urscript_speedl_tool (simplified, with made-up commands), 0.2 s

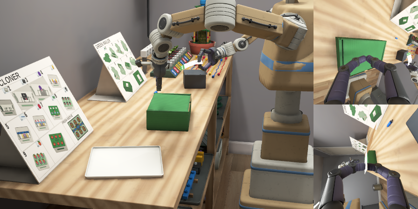R 201 458 2181, -72 15 -68, 12 99 9, 0, tips 0 -7 129, 0 5 130. L 5 441 1677, -3 82 58, -5 -58 82, 0, tips 0 8 145, 0 -5 146. Base. Camera 1409, 0 29 96, 100 0 0

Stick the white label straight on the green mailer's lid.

right: speedl(in_tool([-0.106, -0.050, 0.217, 0.04, 0.05, 0.03]), a=5)
right: rq_move(255)
right: set_thumb([0.000, 0.000, 0.000])
right: set_index([0.000, 0.000, 0.000])
left: speedl(in_tool([0.000, -0.001, -0.001, 0.00, 0.00, 0.00]), a=5)
left: rq_move(254)
left: set_thumb([0.000, 0.000, 0.000])
left: set_index([0.000, 0.000, 0.000])
set_base([0.000, 0.000, 0.00])
